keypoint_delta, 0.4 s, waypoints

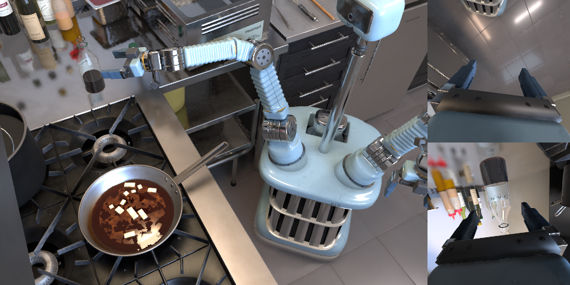R -335 855 1021, -95 26 20, -21 -1 -98, 94. L 541 943 570, 0 100 0, 95 0 -31, 94. Camera 1139, 0 78 63, 100 0 0

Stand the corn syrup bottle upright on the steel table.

R505499499500500501500500501 L500500500500500500500500500
